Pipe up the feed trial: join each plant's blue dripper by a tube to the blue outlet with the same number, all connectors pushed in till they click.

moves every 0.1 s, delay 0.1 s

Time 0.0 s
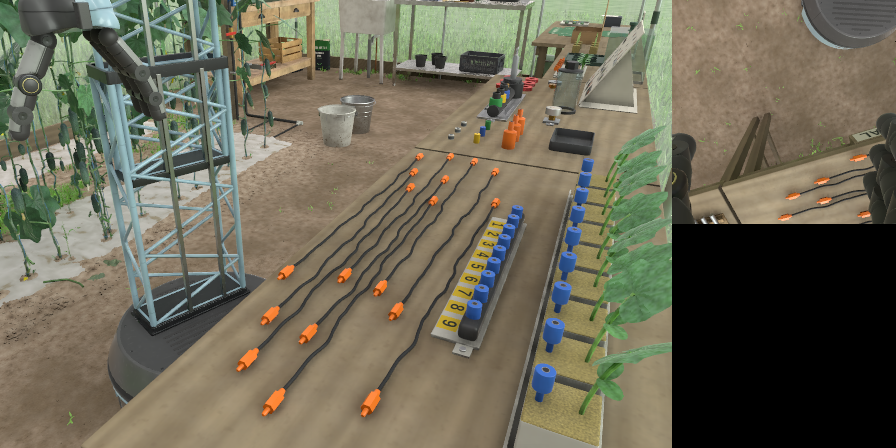C527 R411552440500600500573500568152t500408676i530590678m500590678r470590678e403376481

hold
B505500500
B518500500
B534500500
B542500500
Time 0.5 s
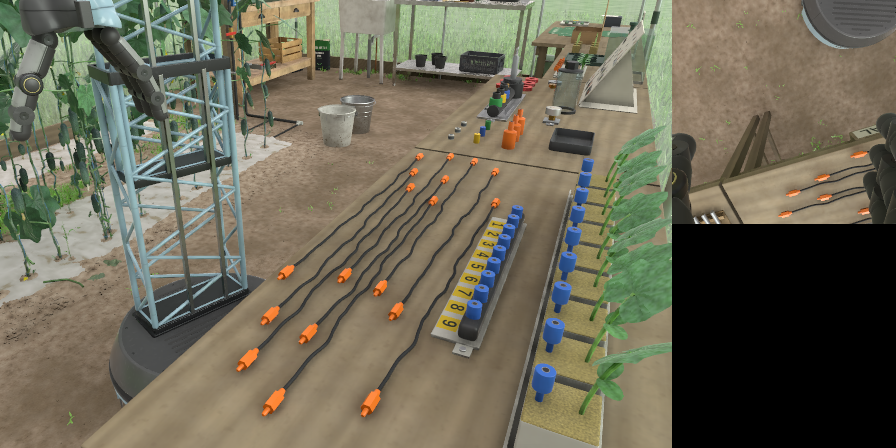C527 R414552438500600500573500568152t500408676i530590678m500590678r470590678e405376479

B540500500
B527500500
hold
hold
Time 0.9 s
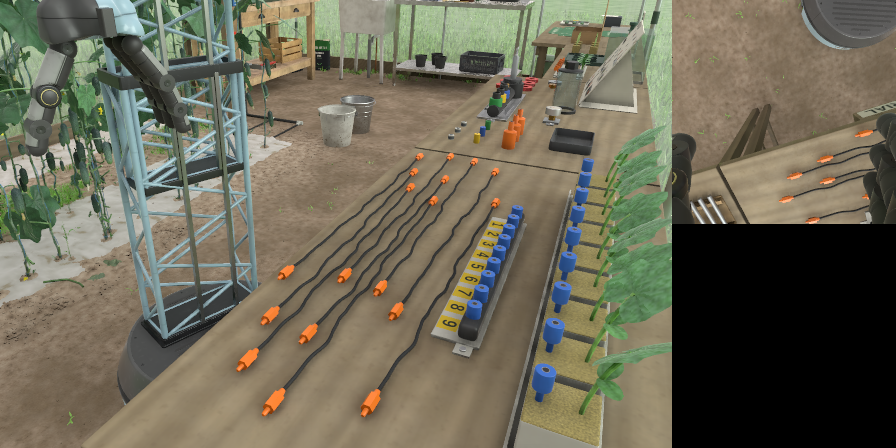C527 R425553426500600500573500568152t500408676i530590678m500590678r470590678e415376468

hold
hold
hold
hold
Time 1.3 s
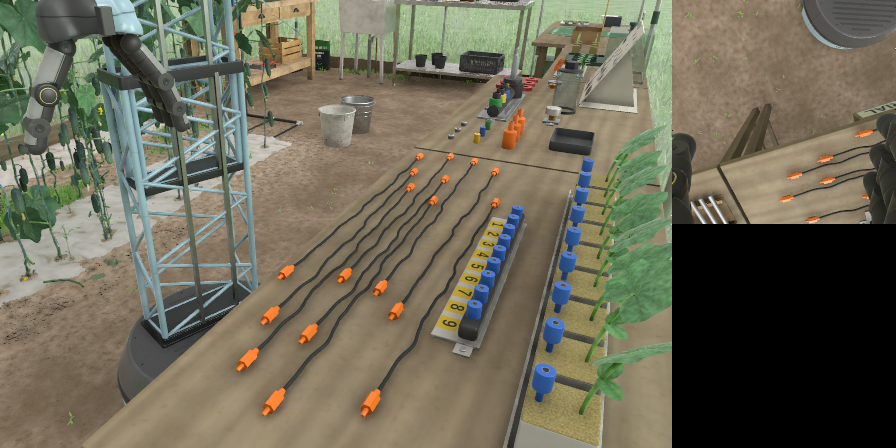C527 R424552427500600500573500568152t500408676i530590678m500590678r470590678e415376468

hold
R500501500
R501506500e500506500
R500513500e500514500
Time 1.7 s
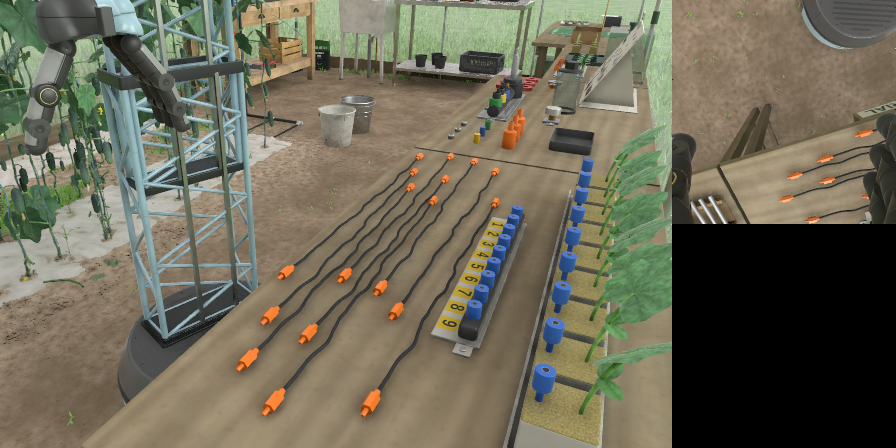C527 R424553427500600500573500568152t500408676i530590678m500590678r470590678e415376468

R500521500e500521499
R500526500e501525497
R500526500e501525497
R500522500e500522499
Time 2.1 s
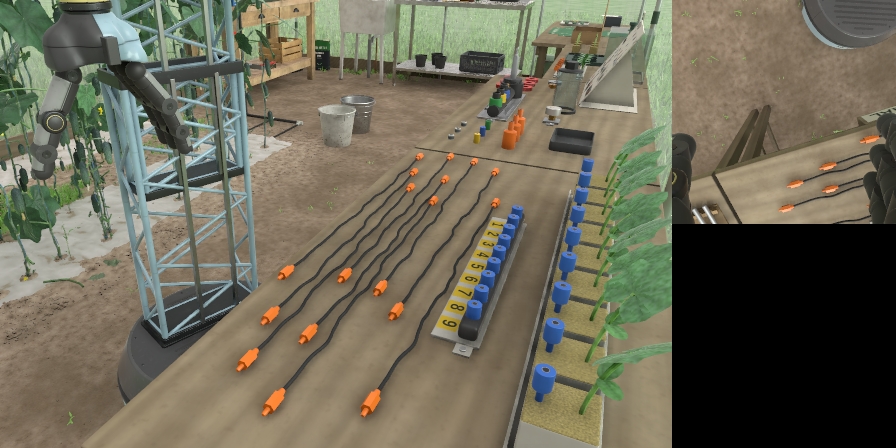C527 R424562427500600500573500568152t500408676i530590678m500590678r470590678e416384467

R500519500e500520501
R500520500e500520501
R500521500e500521501
R500522500e500522500
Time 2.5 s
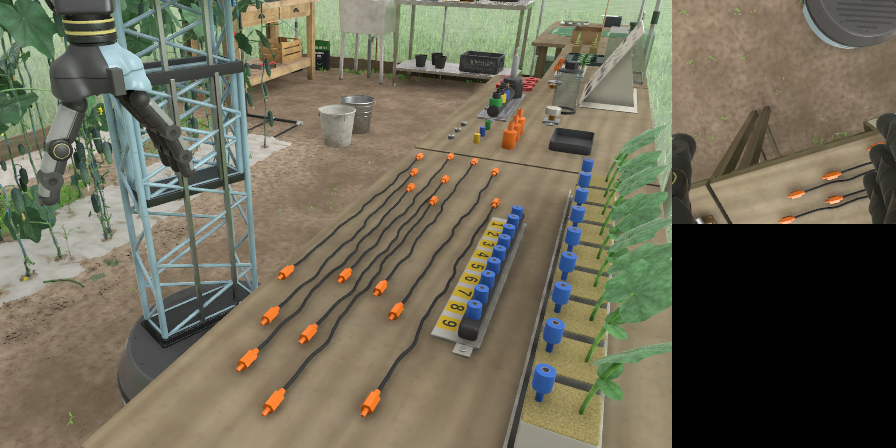C527 R424571427500600500573500568152t500408676i530590678m500590678r470590678e416393467

R500520500e500521501
R500515500e499517504
hold
R500501501
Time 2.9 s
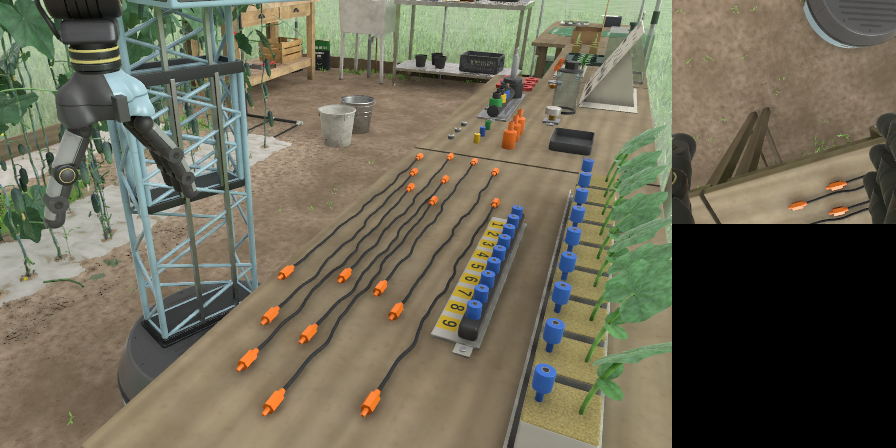C527 R424579427500600500573500568152t500408676i530590678m500590678r470590678e416401467

hold
hold
hold
hold
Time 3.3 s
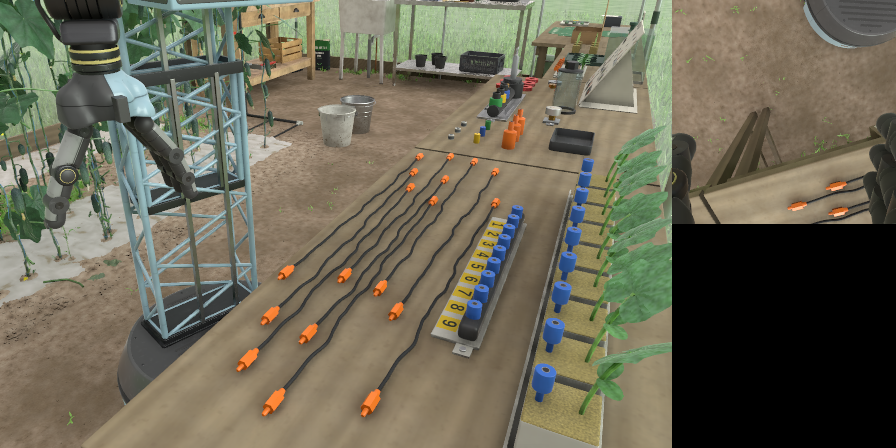C527 R424578427500600500573500568152t500408676i530590678m500590678r470590678e415401468

Ri500505498r500505498
Ri500516492r500516492
Ri500522488r500522488
Ri500522486r500522486
Ri500516489r500516489
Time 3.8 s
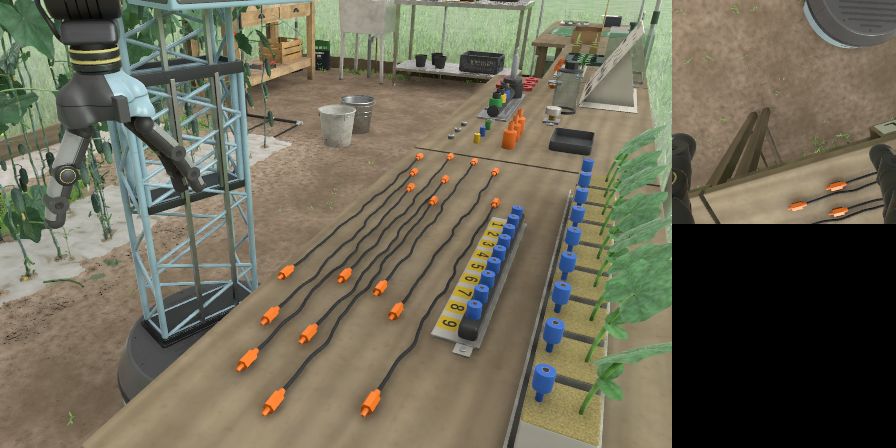C527 R424578427500600500573500568152t500408676i530608669m500590678r470608669e415401468

Ri500512491r500512491
Ri500508494r500508494
Ri500505496r500505496
R501499500t500502500m500499500
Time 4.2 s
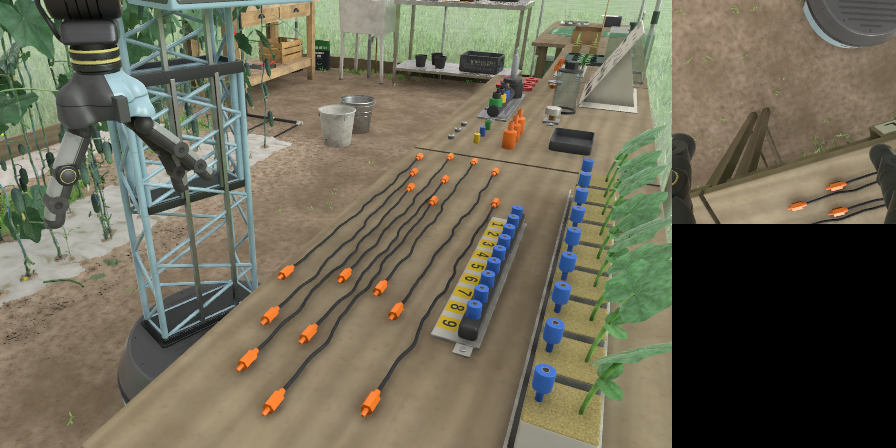C527 R424578427500600500573500568152t500407676i530623658m500590678r470623658e415401468

R509495500498498497500t500505500m500495500
R520488500497495494500t500508500m500492500
R531481501495491491500t500509500m500491500
R541476500493489489500t500510499m500490499
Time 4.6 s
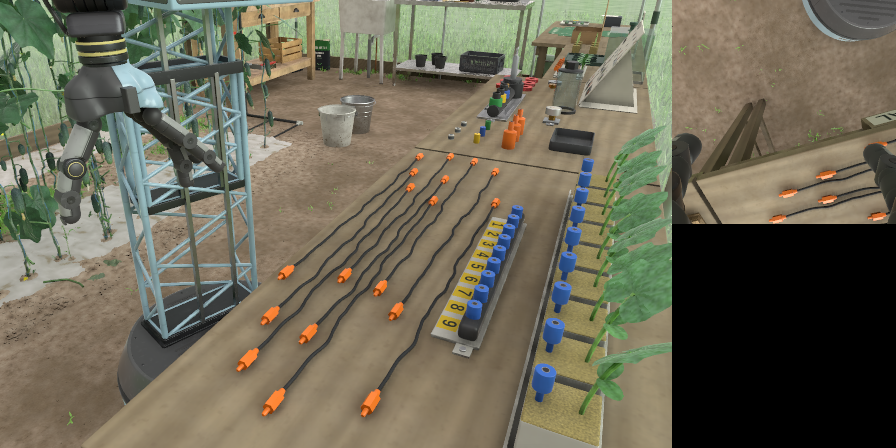C527 R430575427505600497570498572145t500414676i530624657m500583679r470624657e413400469

R547472500492488487500t500509499m500490499
R550471500491487486500t500508500m500490500
R550470499491487485500t500507500m500496500
R550470499491487484500
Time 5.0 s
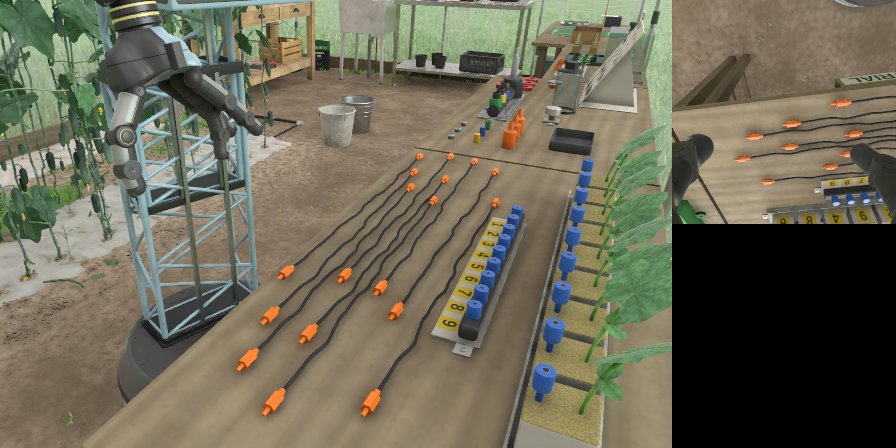C527 R450564427523597488555497583122t500425676i530624657m500571678r470624657e403395476

R550470499491486484500t500502501i500498502m500487501r500498502
R550471499492486484500t500496500i500501500m500499500r500501500
R546473498492488486500t500500499m500501500
R540477499493490487500t500503500m500502500
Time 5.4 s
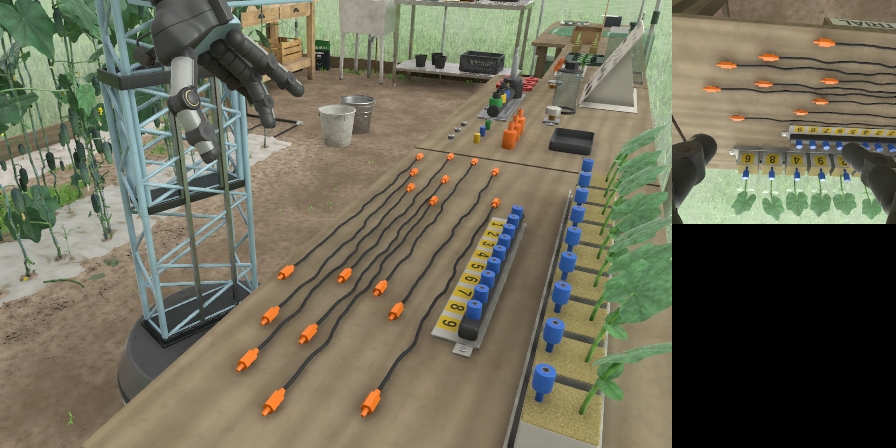C527 R471552427545588484538497592116t500426677i530624657m500565679r470624657e387397479

R532482500495492489500t500504499m500501499
R523487500496494492500t500503500
R513493499497496495500m500501500
R506497500499498497500m500501500
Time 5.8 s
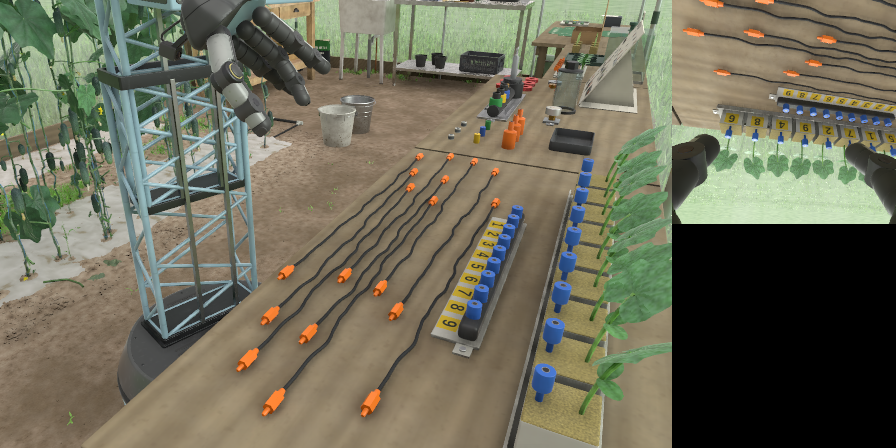C527 R483544426556581483528500596114t500429676i530624658m500567678r470624658e377403478

hold
hold
R504506494503503500500t500501500m500498500
R508511487506507501500t500505500m500495500
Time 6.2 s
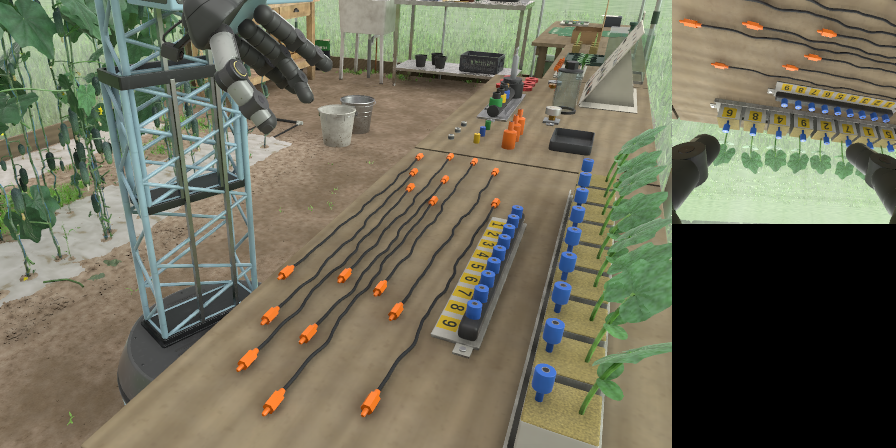C527 R483544426558580484527500596115t500430676i530624658m500568678r470624658e374406478

R511516481508510502500t500508500m500492500
R511519478510512503500t500511500m500490500
R513521476512514503500t500509500m500489500
R514523473512515503500t500507500m500489500
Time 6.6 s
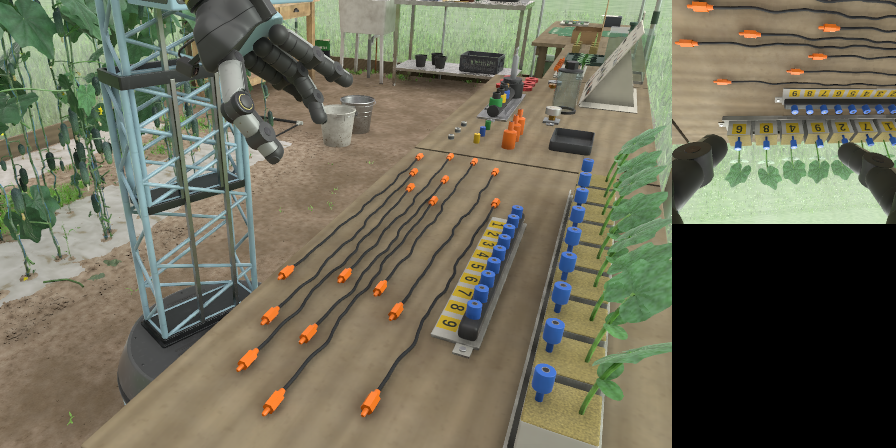C527 R488551418554583486541488590097t500438676i530624658m500559678r470624658e384408471

R515524471512516503500t500505500m500488498e547509479
R515524471513517504500t500506500m500488493e550510480
R516524472513518505500t500507500m500489488
R515524472512518505500t500508499m500490485
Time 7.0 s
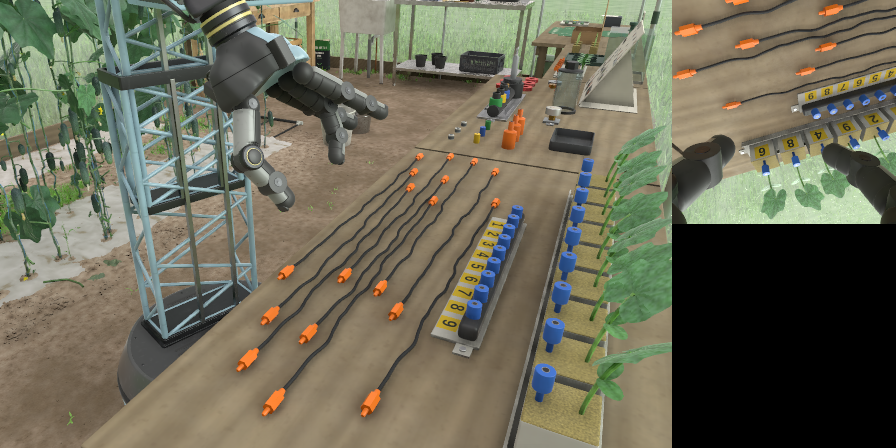C527 R494562406547588491562474574075t500444676i530624658m500543673r470624658e401413462

R514523473511518505500t500509494m500491489
R514522474510518506500t500511489m500490494
R514521474510518506500t500511485m500490498
R514521476510518506500t500511487m500495500
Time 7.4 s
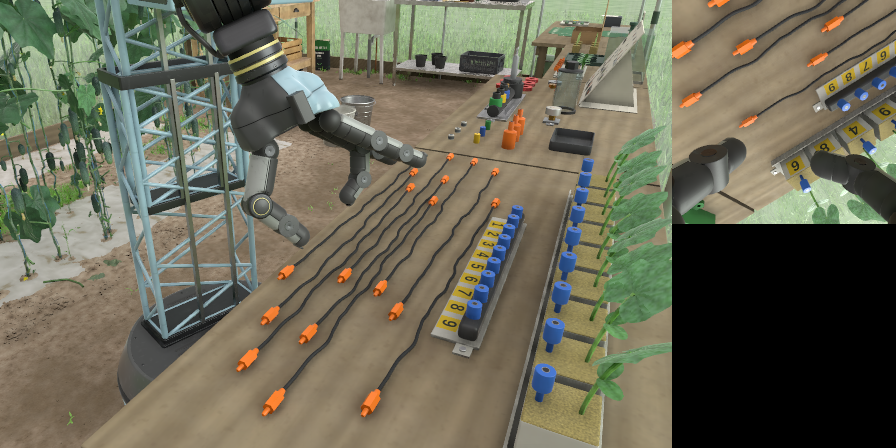C527 R500571395539592495580469551050t500457669i530624658m500530660r470624658e420419455

R512521477509519506500t500509492m500495500
R512519478508519507500t500507496
R512518479507519507500t500506499
R512517480506519507500t500505501
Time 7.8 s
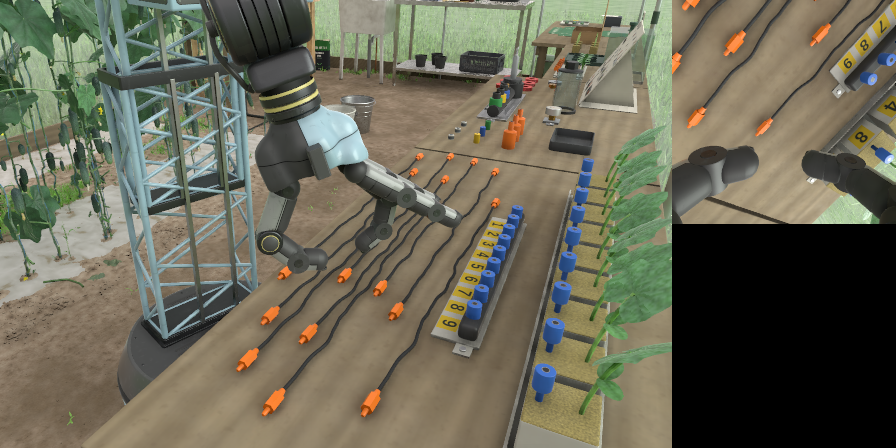C527 R505580386529596499593472523032t500468657i530624658m500524660r470624658e439428452

R510516481505520507500t500505501
R509515483505520508500
R509515484504520508500
R509515485503520508500
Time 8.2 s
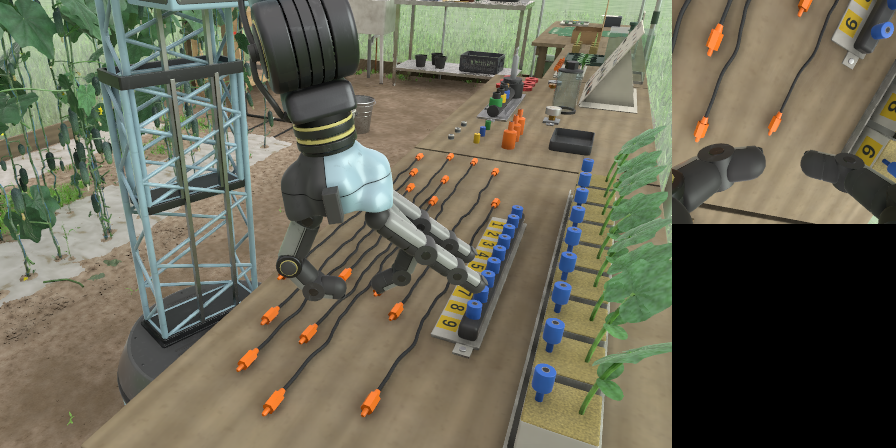C527 R509586378519598500598481492027t500473658i530624658m500524660r470624658e456437452

R508516487501521507500
R507518488500520507500
R505523491500516506500
R503529494500512505500
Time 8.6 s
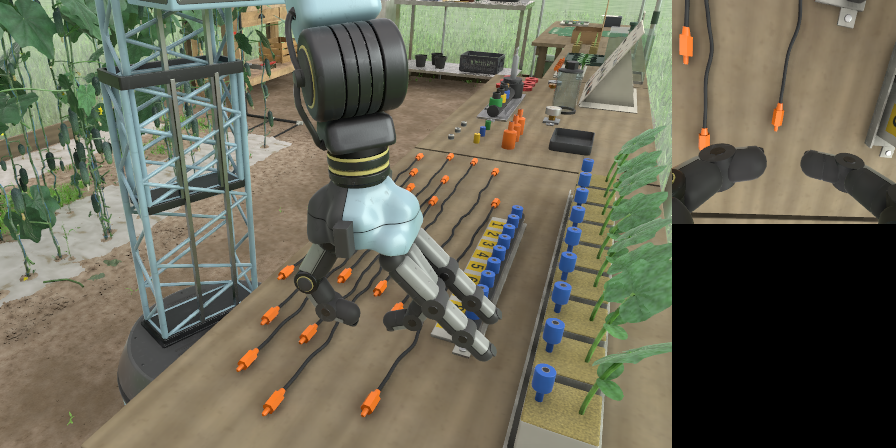C527 R512593372509600498593491464026t500474658i530624658m500524660r470624658e471447453

R501531496500508503500
R501530498499505502500
R501526499
R501521500
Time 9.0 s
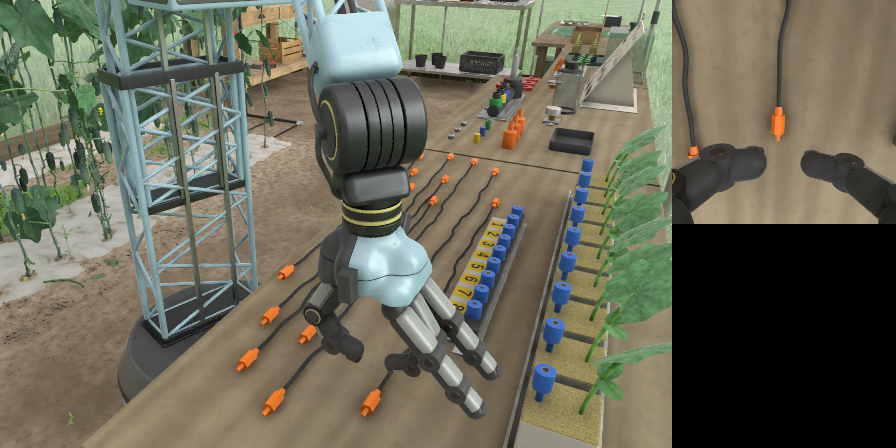C527 R513606371504600498589495454026t500474658i530624658m500524660r470624658e477460453

R500512500
R499504500
hold
hold
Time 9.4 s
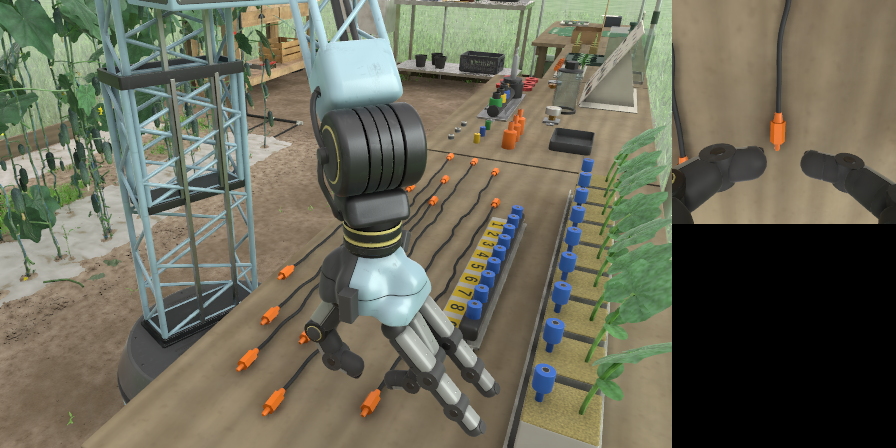C527 R513610371504600497589495454026t500474658i530624658m500524660r470624658e478465453

R500507502
R501514504
R501519505
R501518503
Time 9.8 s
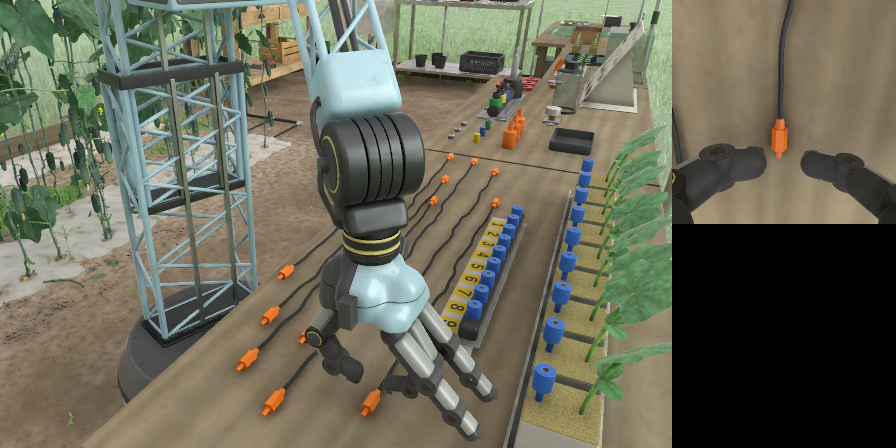C527 R513614372504600498589495454026t500474658i530624658m500524660r470624658e478466453

R500515502
R500512501m500498500
R500509501t500503500m500495500
R500507500t500504500
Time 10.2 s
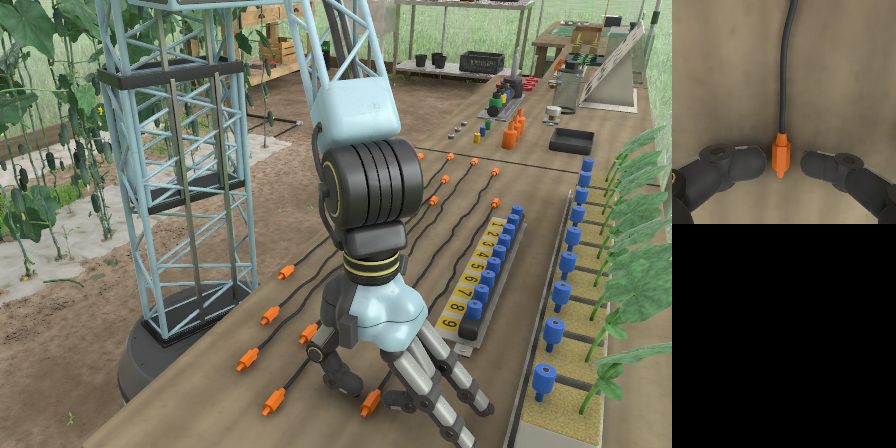C527 R513620372504600498589495454025t500474658i530624658m500523660r470624658e478472452

Rt500504500m500495500
Rt500504500m500495500
Rt500504500m500495500
Rt500504500m500495500
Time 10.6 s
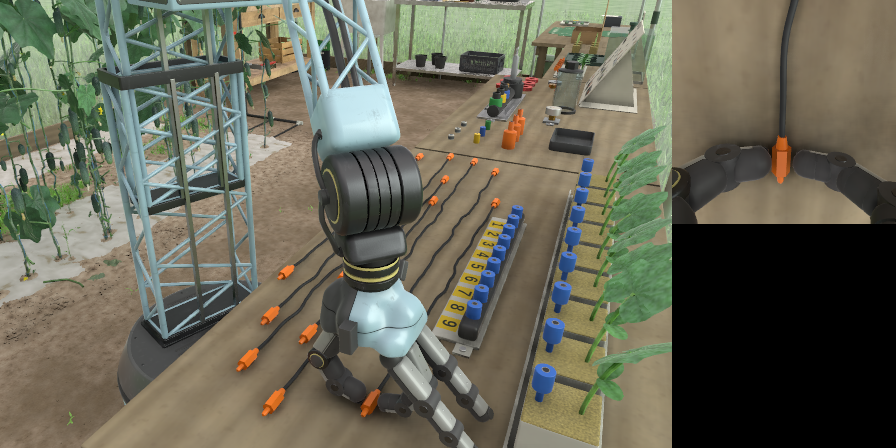C527 R513622372505600497589495454015t500478658i530624658m500517660r470624658e478473452

Rt500504500m500495500
Rt500504499m500495500
Rt500505499m500495500
Rt500502498i500499500m500495497r500499500
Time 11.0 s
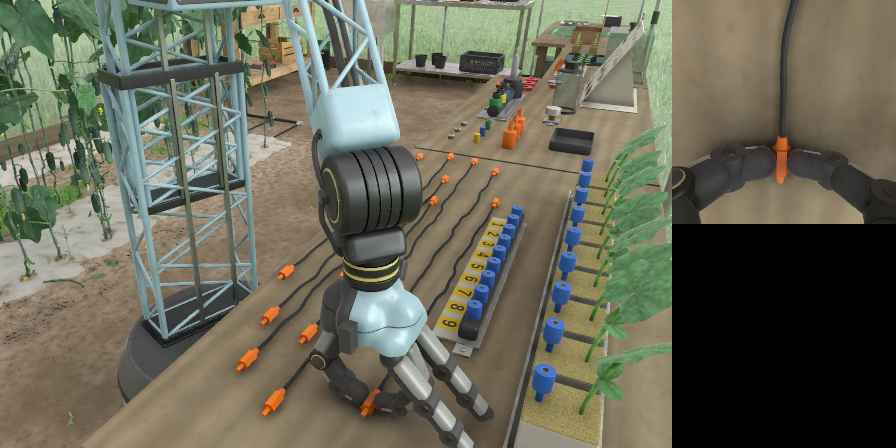C527 R513621372505600497589495454007t500482658i530624658m500512661r470624658e478473452

Rt500504498i500499501m500494497r500499501
R500500501i500499501m500493496r500499501
R500498501i500500499m500493496r500500499
R500496500t500505498i500499501m500492496r500499501
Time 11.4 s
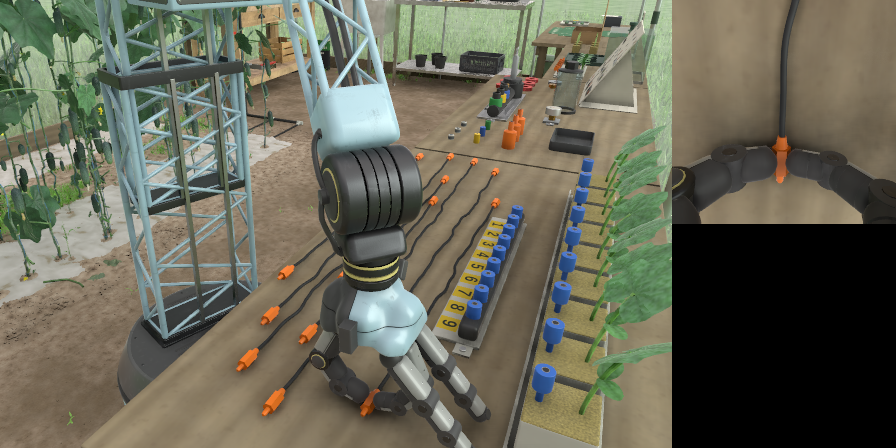C527 R513621372505600497589495454006t500482658i530621660m500512661r470621660e478473452

R500493500t500505497i500498501m500491495r500498501
R500489500t500506497i500495504r500495504
R500484500i500496503m500490494r500496503
R500477500i500495503m500489493r500495503
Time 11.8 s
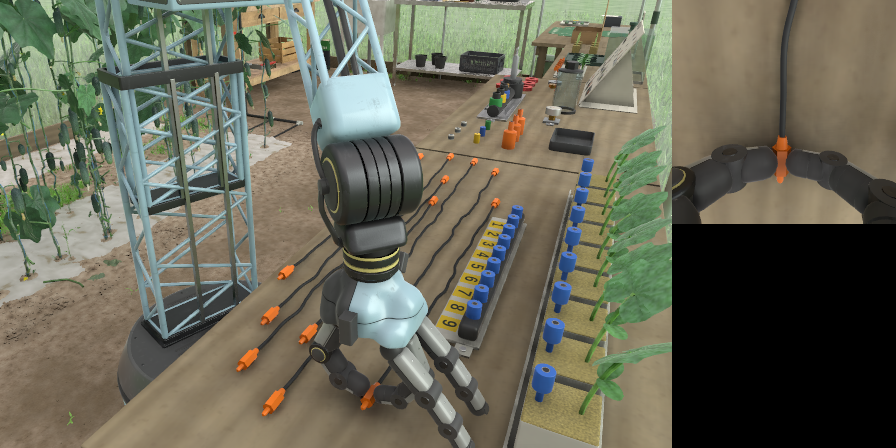C527 R513618372505600497589495454006t500482658i530617663m500512661r470617663e478470452

R500471500
R501460501500501499500t500507496i500497502m500487492r500497502
R503451502499504498500e501455510
R506449506495510496500t500508495i500498502m500486491r500498502
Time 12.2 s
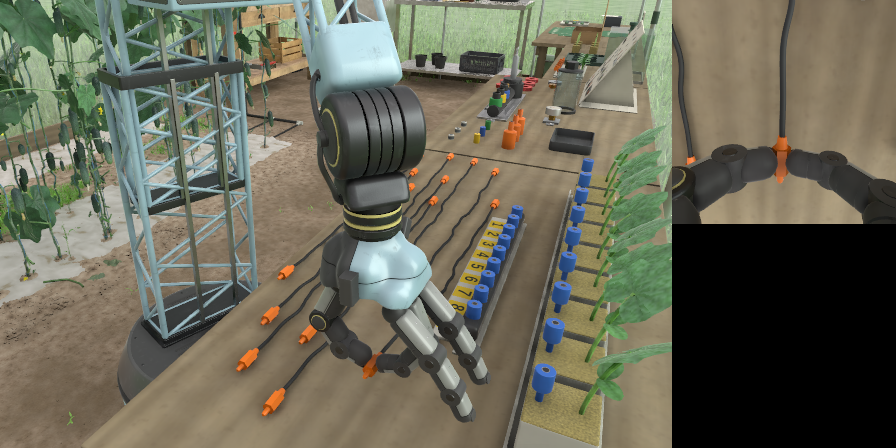C527 R513604373506600497588493453006t500482658i530613666m500512661r470613666e478459453

R510454511492516494500
R512470514489521492500t500509495i500498502m500484490r500498502
R512486515488523490500
R514498516489524489500t500510495i500498501m500483489r500498501
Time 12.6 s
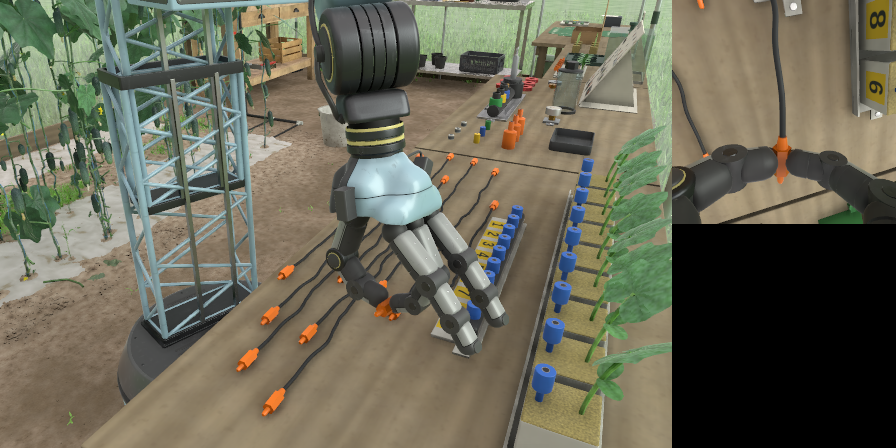C527 R517588377513597481573478435005t500483658i530611668m500512661r470611668e480437461

R514499516489524487500i500499500m500482489r500499500
R514498516489523486500i500499500m500481488r500499500
R513499516489522484500t500511494i500498501m500481487r500498501
R514500515490520483500
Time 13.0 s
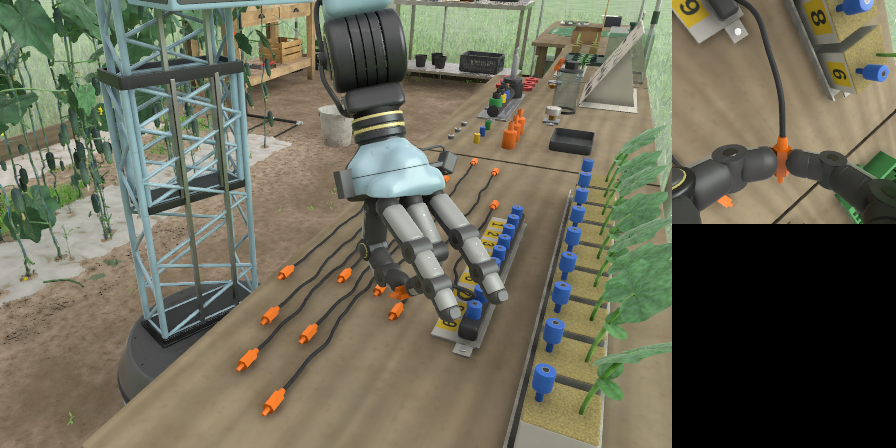C527 R524587383521589460541455421005t500483658i530609668m500512661r470609668e481429465

R513501515491519481500i500497502m500479486r500497502
R514500515492519479500
R514499515492518477500t500512493i500497502m500478485r500497502
R515499515493516476500
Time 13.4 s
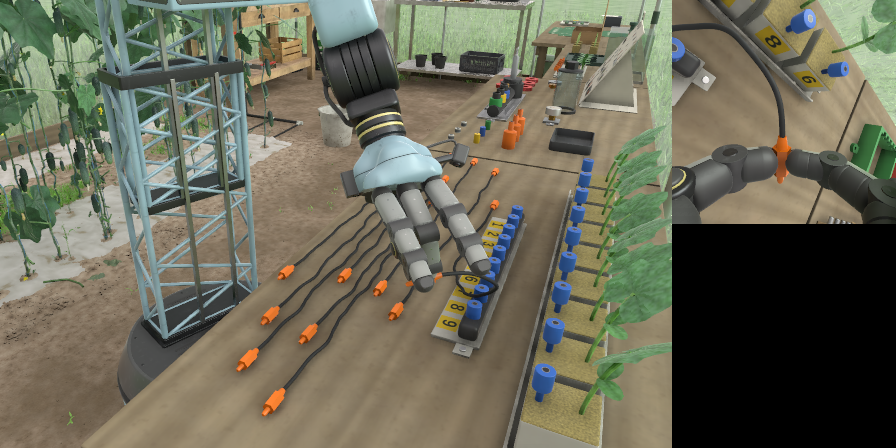C527 R530587389530576442503439421005t500483658i530607670m500511661r470607670e466431458

R515499514494514475500t500513492i500498501m500477483r500498501
R514499514494513474500
R514500514494511472500t500514492i500498501m500476482r500498501
R514500514495510471500
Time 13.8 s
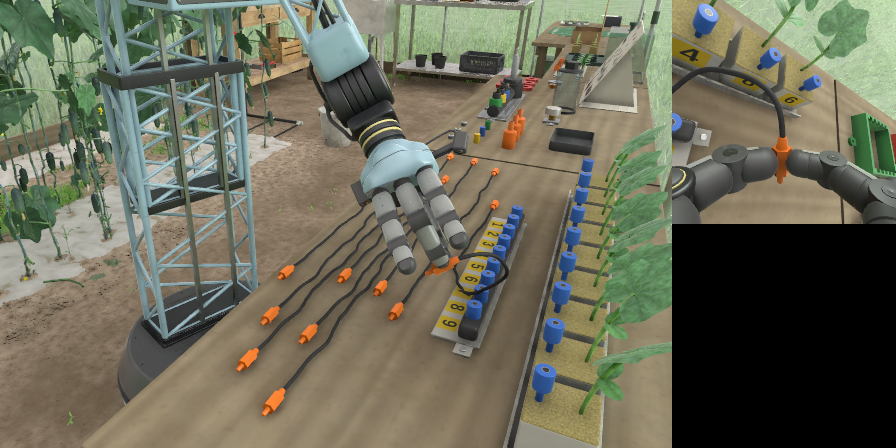C527 R536586395540558429465439429005t500483658i530604672m500511661r470604672e450444448

R514501513497508471500t500515491i500498501m500474481r500498501
R514501513497506470500
R514502514498505470500t500516491i500497501m500473480r500497501
R514502514498504470500
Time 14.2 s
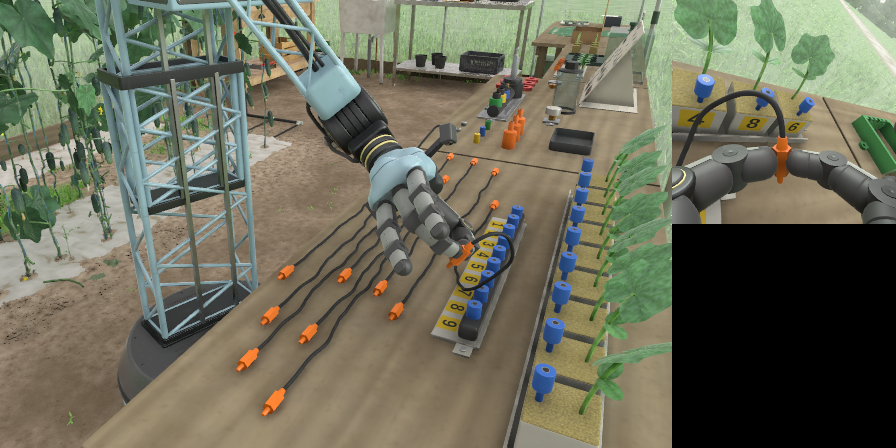C527 R542585401550537422435457438005t500483658i530602672m500511661r470602672e438466441

R514502513498502470500t500516490i500498501m500472478r500498501
R514508513499501470500
R513515512499500471500t500517490i500498501m500471477r500498501
R510526509499500479500
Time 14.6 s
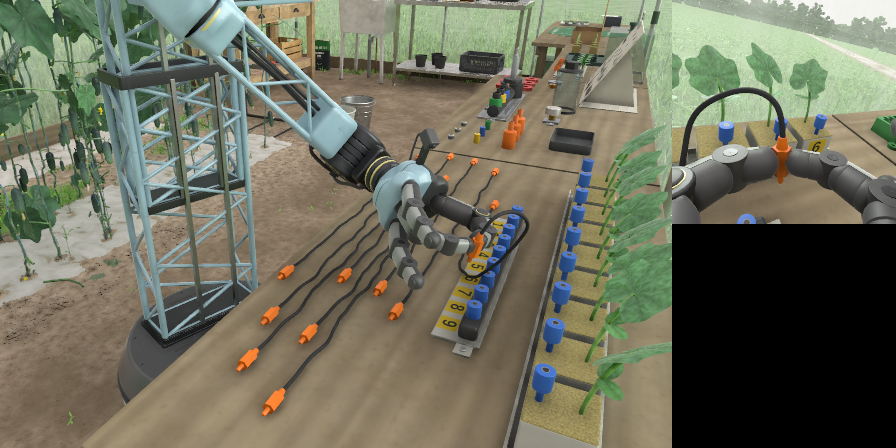C527 R548586406558515419420488441005t500483658i530600674m500512661r470600674e430490440

R506533506499499488500t500518489i500497502m500469476r500497502
R502532503
R500526501t500519488i500497501m500468474r500497501e503525506
R500515500
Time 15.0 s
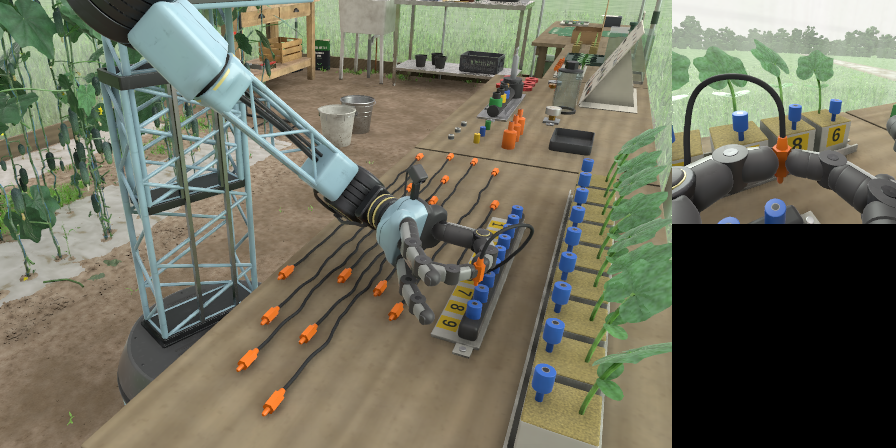C527 R550598408559505420420501441005t500483658i530597675m500511661r470597675e431510443

hold
hold
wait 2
R501503501
R503506501
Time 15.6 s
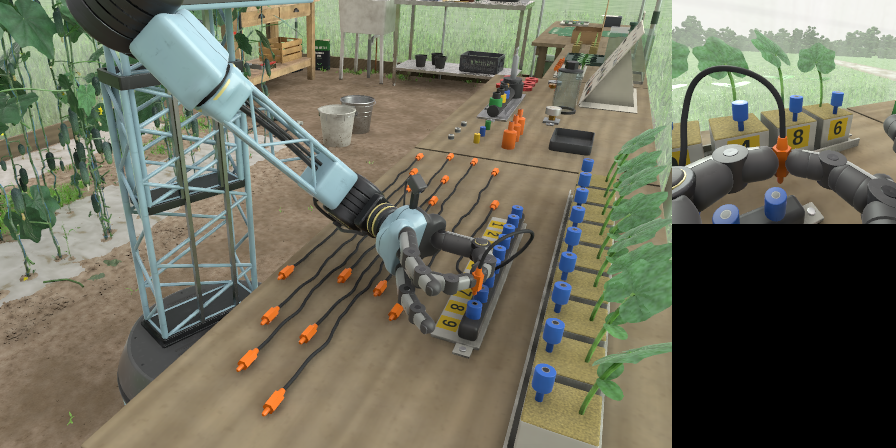C527 R550600408560505420420500440005t500483658i530595675m500511661r470595675e431514444

R503508501
R502508500
R500507500
R500506500
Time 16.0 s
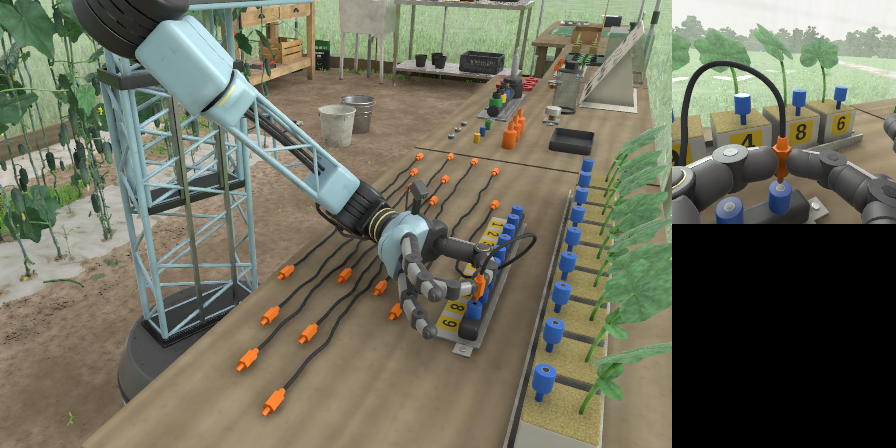C527 R551603408560505420420500440005t500483658i530595675m500511661r470595675e432516445

R500507500
R500509501
R500511500e508507503
R500513500500500500500e512504502
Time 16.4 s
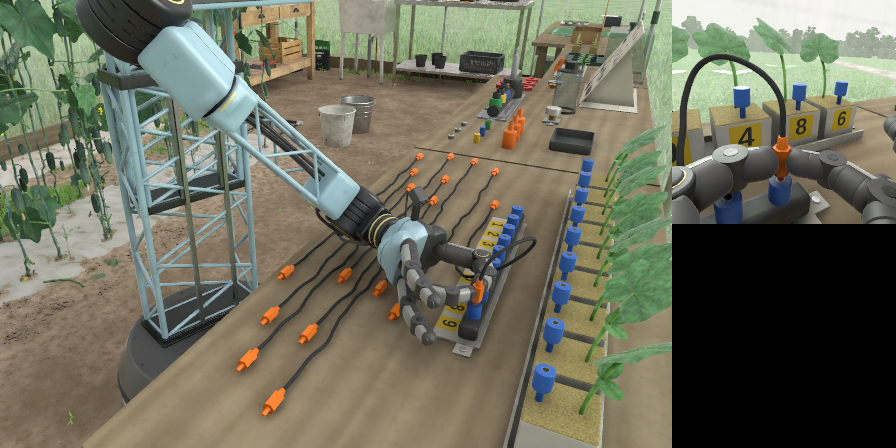C527 R551606408560505420420500440005t500483658i530595675m500511661r470595675e433518446

R500516500t500519487i500499501m500469476r500499501e511507503
R501518500t500521487m500468476e507509503
hold
hold
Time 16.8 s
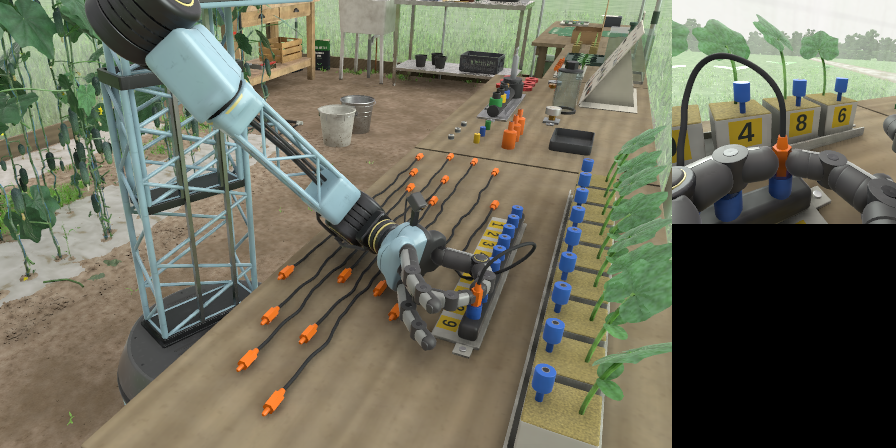C527 R551607408560503420420500440005t500483658i530595676m500512661r470595676e436518446

hold
R500507500t500520487i500501500m500468476r500501500
R500501500t500513491i500508496m500477484r500508496
R500500500t500501498i500519489m500496494r500519489
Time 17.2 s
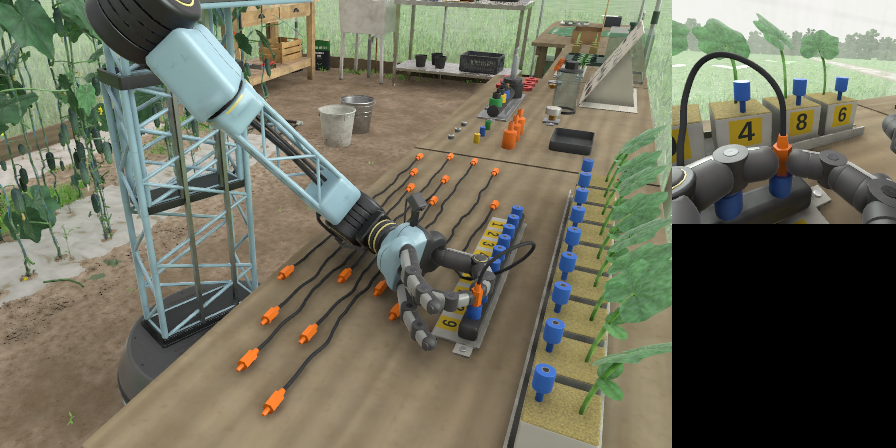C527 R551607408560504420420500440005t500483658i530595676m500512661r470595676e436518446

Rt500491501i500522487m500510499r500522487
Rt500490502i500519487m500513500r500519487
R499499502t500489502i500513490m500513501r500513490
R493496511t500494500m500506501
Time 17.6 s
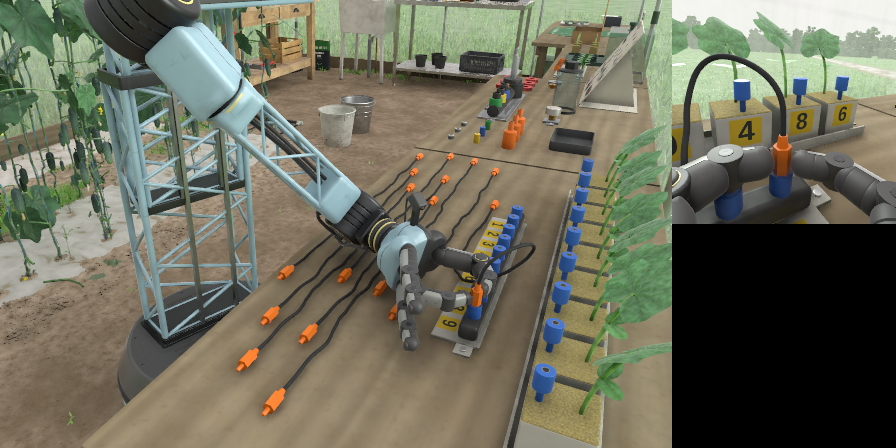C527 R551607408560505420420500440017t500478658i530617663m500518659r470617663e436517446

R484493522502500501500t500498499m500501500
R476491533508500506500t500501499
R471488539515500511500
R470485541520500515500
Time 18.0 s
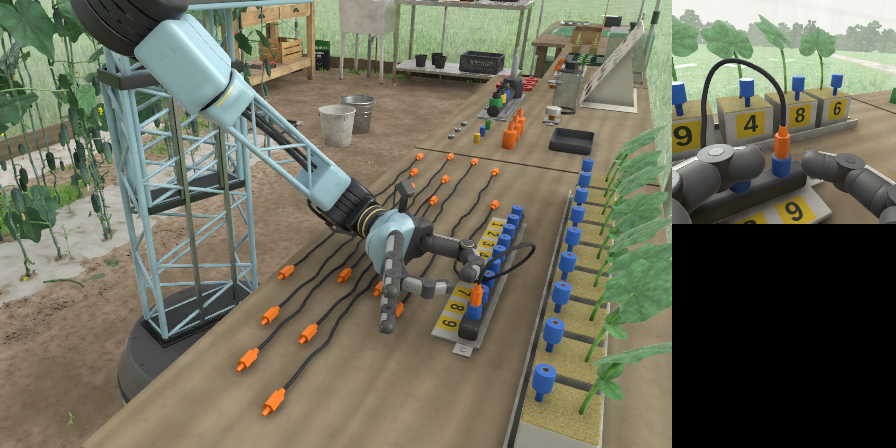C527 R545605416559510420420500440028t500473658i530624657m500524660r470624657e431513444

R473482538523500516500
R482478529523500516500e478442493
R490475520521501515500
R504478524521505512500
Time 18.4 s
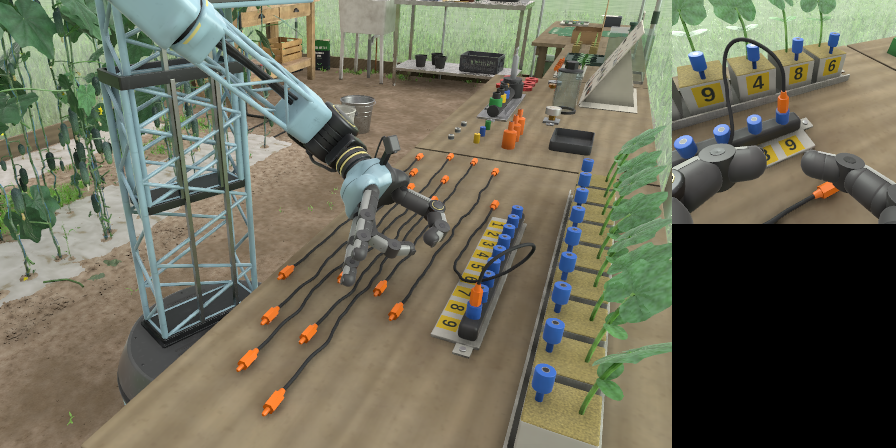C527 R534599431553545428419501441027t500474658i530625657m500524660r470624657e421491440

R520486537520511508500
R532493548520516506500e548498500
R537497553519519505500e555511503
R539498555519520505500e558517506
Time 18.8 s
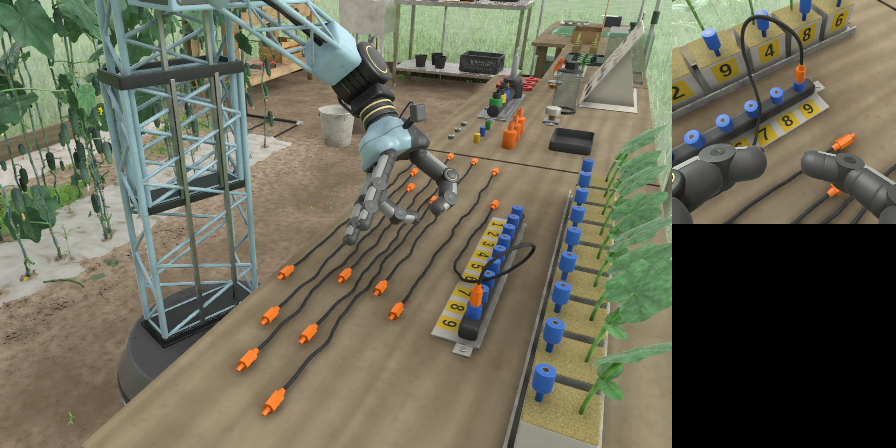C527 R539593445537569438412506453027t500474658i530625657m500524660r470624657e431480440

R541499557519520504500e559523510
R541498556519521504500e554527512
R539499555519521504500e552529515
R539499555519520504500e549527517
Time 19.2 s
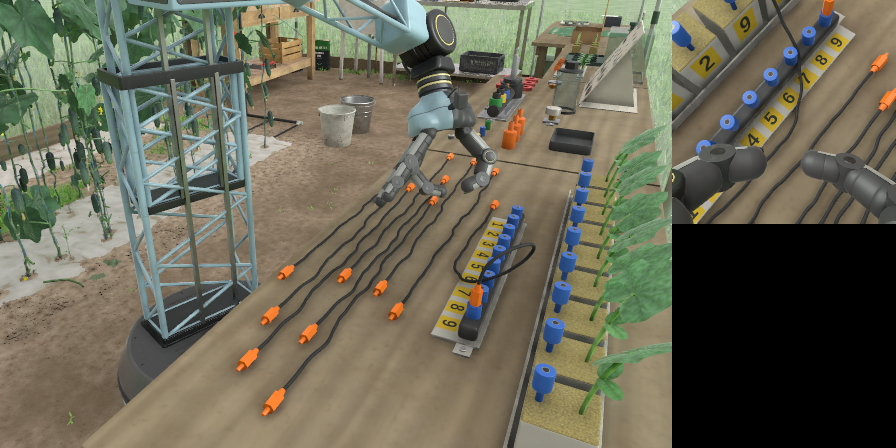C527 R554593468516586451402509483027t500474658i530625657m500524660r470624657e454489443

R539499555518520503500e546527519
R539499554518521503500e544527521
R538500553519521503500e541529523
R538503552518520503500e537530524
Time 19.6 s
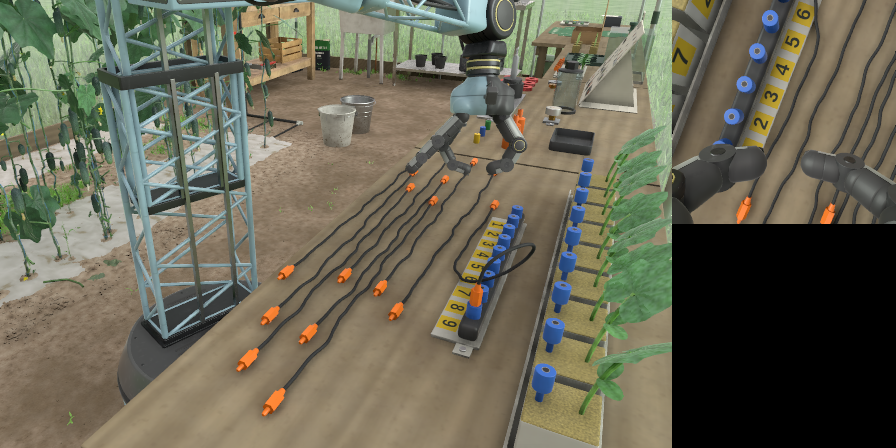C527 R570593492500596473401504515027t500474658i530625657m500524660r470624657e474500452

R537508551518519503500e533531525
R531518544515516502500e526532524
R520531529510511501500
R510538515506506500500
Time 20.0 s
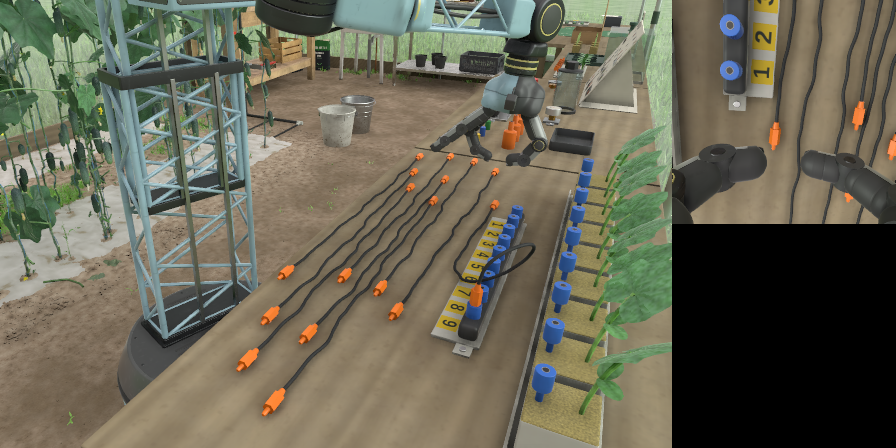C527 R584596513491600499409492542027t500474658i530625657m500524660r470624657e488513462

R504534505
R501524501
R499512499
hold
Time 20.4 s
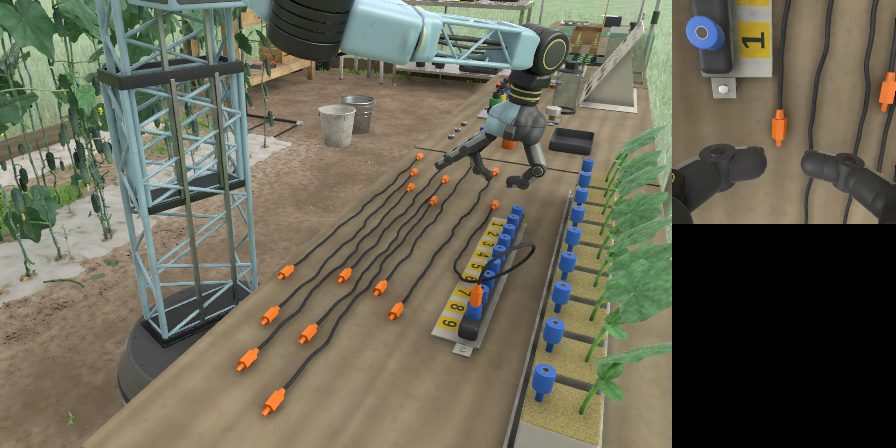C527 R587610517490599505412489546027t500474658i530625657m500524660r470624657e491521467

hold
hold
R499507499
R498514497e496510502
